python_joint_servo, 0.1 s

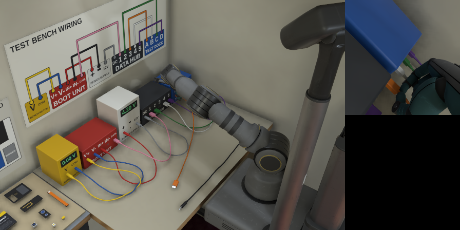R joints -21 59 -57 75 11 51 71, 563 -219 35, 3 -3 -100, 2 -100 3, 0, tips 14 35 90, 16 46 91, 6 38 53. Torso joints 502. Base. Camera -226 906 995, 47 -64 -61, -80 -61 2
arm.servo_j([-0.358, 1.022, -0.992, 1.301, 0.198, 0.885, 1.232])
arm.gripper.move(0.000)
arm.move_thumb(0.014, 0.035, 0.090)
arm.move_index(0.016, 0.046, 0.091)
arm.move_middle(0.006, 0.038, 0.053)
torso.move(0.502)
base.move(0.000, 0.000, 0.000)

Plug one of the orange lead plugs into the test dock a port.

arm.servo_j([-0.348, 1.034, -0.987, 1.272, 0.201, 0.896, 1.234])
arm.move_thumb(0.019, 0.057, 0.073)
arm.move_index(0.021, 0.026, 0.075)
arm.move_middle(0.006, 0.037, 0.053)
